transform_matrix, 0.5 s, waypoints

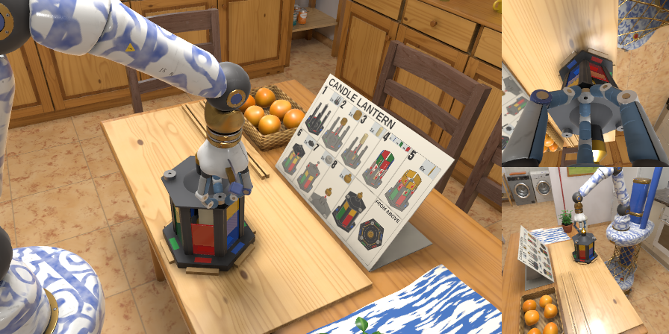R 450 -114 204, 4 11 -99, -42 91 8, 19, tips 0 -16 144, 14 8 145, -18 9 146. Base. Camera -13 -537 763, 63 48 -61, 62 -78 3
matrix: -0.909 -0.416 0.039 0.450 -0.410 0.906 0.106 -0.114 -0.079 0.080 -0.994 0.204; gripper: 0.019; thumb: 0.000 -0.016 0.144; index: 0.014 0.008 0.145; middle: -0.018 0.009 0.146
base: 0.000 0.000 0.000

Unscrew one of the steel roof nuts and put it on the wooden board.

matrix: -0.781 -0.623 0.045 0.453 -0.616 0.780 0.106 -0.113 -0.101 0.055 -0.993 0.210; gripper: 0.023; thumb: 0.000 -0.018 0.145; index: 0.016 0.010 0.145; middle: -0.019 0.011 0.146
